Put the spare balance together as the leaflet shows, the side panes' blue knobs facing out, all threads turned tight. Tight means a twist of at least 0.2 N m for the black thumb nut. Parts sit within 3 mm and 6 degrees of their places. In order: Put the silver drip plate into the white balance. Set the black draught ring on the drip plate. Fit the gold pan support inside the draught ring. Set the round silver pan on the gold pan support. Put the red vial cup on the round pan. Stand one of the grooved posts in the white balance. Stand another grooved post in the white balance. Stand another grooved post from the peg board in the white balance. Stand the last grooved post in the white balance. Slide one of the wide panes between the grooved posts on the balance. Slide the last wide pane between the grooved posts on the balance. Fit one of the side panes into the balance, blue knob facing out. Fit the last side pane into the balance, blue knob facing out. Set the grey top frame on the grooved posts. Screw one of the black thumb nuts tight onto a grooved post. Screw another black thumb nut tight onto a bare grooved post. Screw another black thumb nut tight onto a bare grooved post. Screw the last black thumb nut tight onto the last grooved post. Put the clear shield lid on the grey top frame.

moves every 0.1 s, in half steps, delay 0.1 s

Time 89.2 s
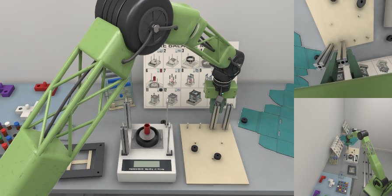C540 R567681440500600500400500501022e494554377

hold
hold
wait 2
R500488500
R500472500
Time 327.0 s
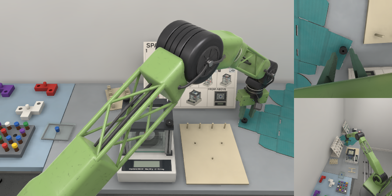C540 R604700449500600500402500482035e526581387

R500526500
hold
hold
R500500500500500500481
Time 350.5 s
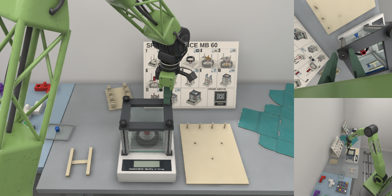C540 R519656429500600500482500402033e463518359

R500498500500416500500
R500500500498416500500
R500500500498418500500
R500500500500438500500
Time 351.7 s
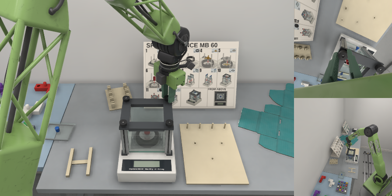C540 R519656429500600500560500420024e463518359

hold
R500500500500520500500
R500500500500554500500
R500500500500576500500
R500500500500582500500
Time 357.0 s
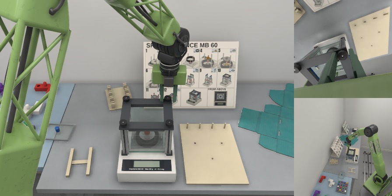C540 R519656429500600500600500505033e463519359

R498500500500416500500
R500500500500418500500
R500500500500418500500
R500500500498416500500
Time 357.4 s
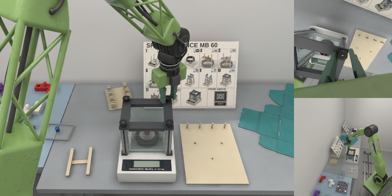C540 R519656429500600501583499556033e463518359

R500500500498416500500
R500500500500416500500
R500500500500416500500
R500500500500416500500
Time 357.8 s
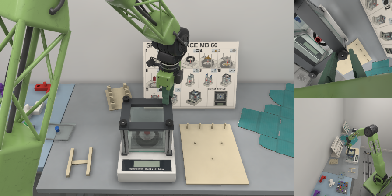C540 R519656429500600500528500596033e463519360

R500500500500418500500
R500500498500418500500
R500500500500416500500
R500500502500416500500
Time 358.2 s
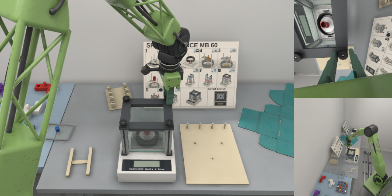C540 R519656429500600500467500594033e463519359

R500500500500418500500
R500500500500418500500
R500500500500416500500
R500500500500416500500
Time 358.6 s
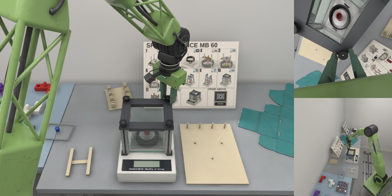C540 R519656429500600501419500558033e463519359

R500500500500416498500
R500500500500416498500
R500500500498416500500
R500500500498418500500
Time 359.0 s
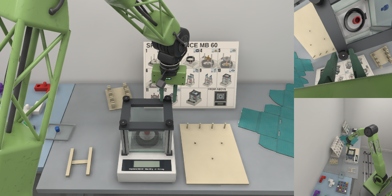C540 R519656429501600501400500507033e463518359

R500500500500418500500
R500500500500416500500
R500500500500416500500
R500500500500416500500
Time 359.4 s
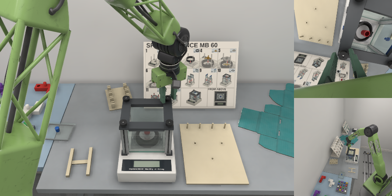C540 R519656429500600500414500448033e463519359

R500500500500418500500
R500502500500418500500
R500500500500416500500
R500498500500416500500
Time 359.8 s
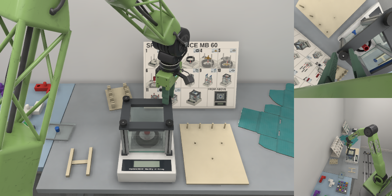C540 R519656429500600500460500408033e463519360

R500500500500416498500
R500502500500416498500
R500500500500418500500
R500500500498418500500
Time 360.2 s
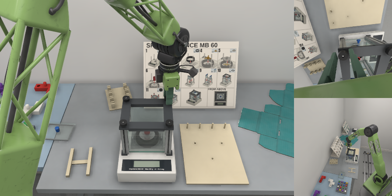C540 R519656429501600501521500402033e463518359

R500500500500438500500
R500500500500470500500
hold
R500500500500500500483
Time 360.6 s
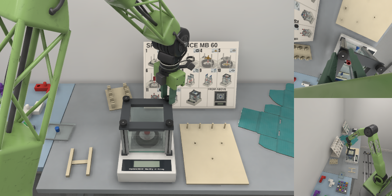C540 R519656429500600500560500420033e463519360

hold
hold
hold
hold
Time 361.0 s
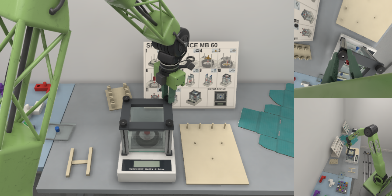C540 R519656429500600500560500420025e463519360

R500500500500522500500
R500500500500554500500
R500500500500576500500
R500500500500582500500
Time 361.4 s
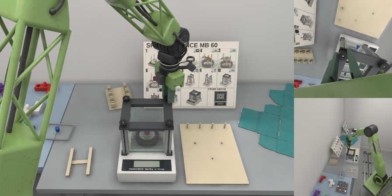C540 R519656429500600500538500407024e463519360

R500500500500582500500
R500500500500582500500
R500500500500582500500
R500500500502584500500
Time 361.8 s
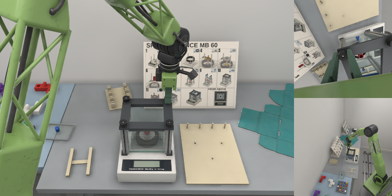C540 R519656429500600500478500402024e463519360

R500500502502584500500
R500500502502582500500
R500500502500582500500
R500500502500582500500
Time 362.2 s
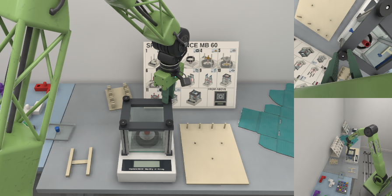C540 R519656429500600500431500427024e463519360

R500500502502582500500
R502500502502582500500
R502500502502582500500
R502500502500584500500
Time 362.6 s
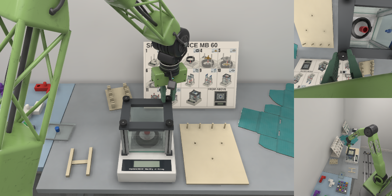C540 R518656429500600500401500487024e463519360

R502500502500584500500
R502500502502582500500
R502500502502582500500
R502500502500582500500
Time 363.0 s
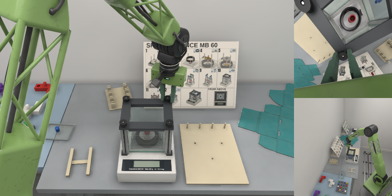C540 R518656429500600500411500546024e463519360

R502500502500582500500
R504500503502582498500
R504500503502584498500
R504500503500584500500
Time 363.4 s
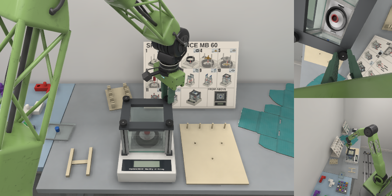C540 R518656429500600500447500585024e463519360

R504500503500582500500
R504500501500582498500
R504500501500582498500
R504500501502582498500
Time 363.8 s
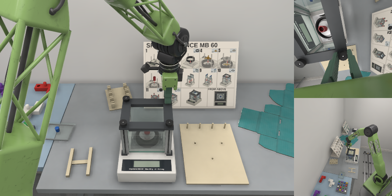C540 R518656429500600500506500600024e463519360

R504500501502582500500
R504500501500582500500
R504500501500584498500
R504500501500584498500
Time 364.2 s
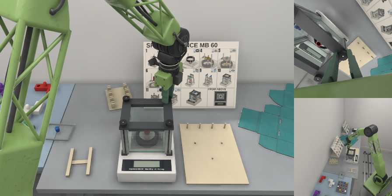C540 R518656429500600500561500579024e463519360

R504500499500582498500
R502500498500582498500
R502500498500582498500
R502500498500582500500
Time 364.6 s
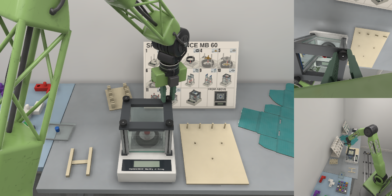C540 R518656429500600500596500529024e463519360

R502500498500582500500
R502500498500580498500
R502500498500556500500
R502500498500524500500
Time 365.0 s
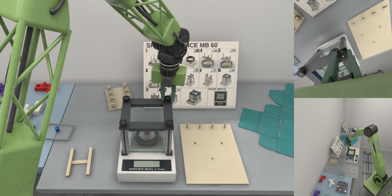C540 R518656429500600500595500470024e463519360

hold
hold
R500500498500484500510
R500500498500464500509
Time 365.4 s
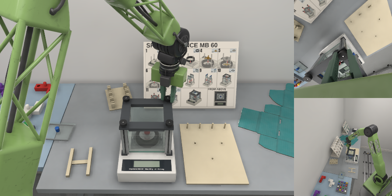C540 R518656429500600500592500460024e463519360

R500500500500442500500
R500500500500428500500
R500500500500420500500
R500500500500418498500
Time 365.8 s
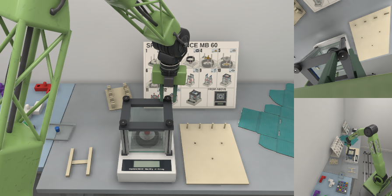C540 R519656429500600500600500497033e464519360

R500500500500418498500
R500500500500418500500
R502500500498418500500
R500500500498418500500
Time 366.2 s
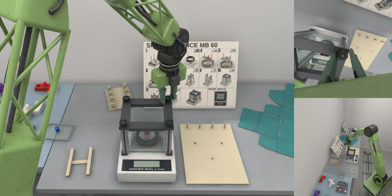C540 R519656429500600500580499561033e463519360

R500500500500416500500
R500500500500416500500
R500500500500418500500
R500500500500418500500
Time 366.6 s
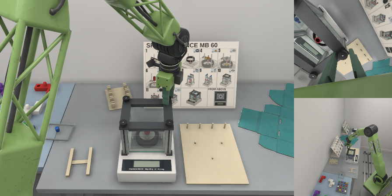C540 R519656429501600500530500595033e463519360

R500500500500418500500
R500500500500418500500
R500498500500418500500
R500498500498418500500
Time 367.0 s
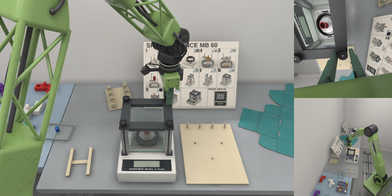C540 R519656429500600501470500595033e463519359

R500500500498418500500
R500502500500418500500
R500500500500418500500
R500500500500418500500
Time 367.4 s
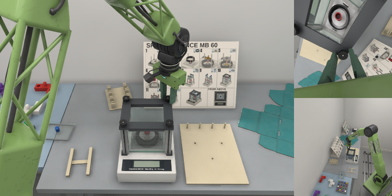C540 R519656429500600500426500567033e463519360

R500500500500418500500
R500500500500418500500
R500500500500418500500
R500500500500438500500
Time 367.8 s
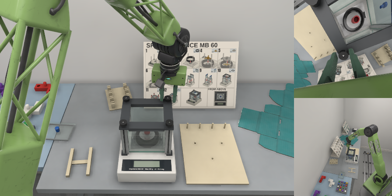C540 R519656429500600500400500505033e463519360

R500500500500472500500
hold
R500500500500500500480
hold
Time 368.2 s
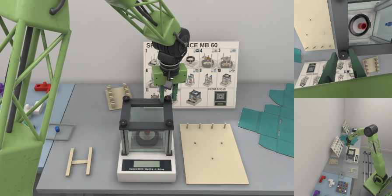C540 R519656429500600500401500485033e463519360

hold
hold
hold
R502498500500522500500
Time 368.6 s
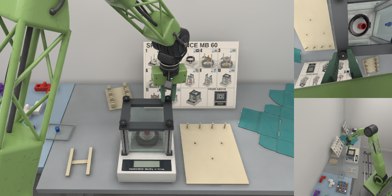C540 R518656429500600500401500485024e463519360

R502498500500554500500
R502498500500576500500
R502498500500582500500
R502500500500584500500
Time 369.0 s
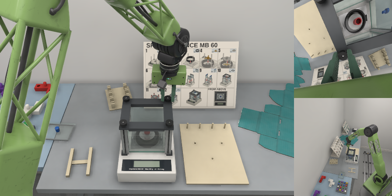C540 R518656429500600500401500517024e463519360

R502500500500584500500
R502500500500584500500
R502500500500584500500
R502500500500584500500
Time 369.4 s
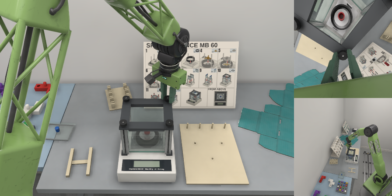C540 R518656429500600500429500570024e463519360

R502500500500584500500
R502500500500584500500
R502500500500584500500
R502500500500584500500
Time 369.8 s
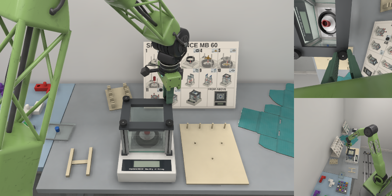C540 R518656429500600500482500598024e463519360

R502500500500578500500
R502500500500566500500
R502500500500560500500
R502500500500558500500
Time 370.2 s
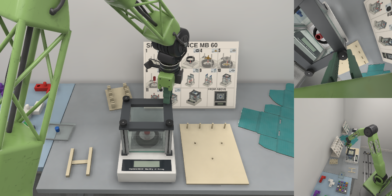C540 R518656429500600500541500591024e463519360

R502500500502558500500
R502500500500558500500
R502500500500546500500
hold
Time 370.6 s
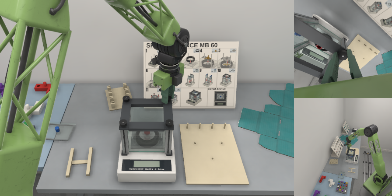C540 R518656429500600500570500571024e463519360

hold
R502500500500506500500
R502500502500518500500
R502500502500532498500
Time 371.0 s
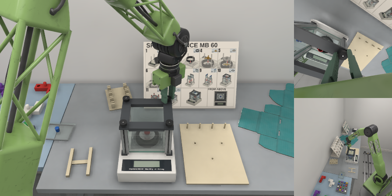C540 R518656429500600500577500563024e464519360

R502500502500538498500
R502500502502536500500
R502500500502524500500
hold
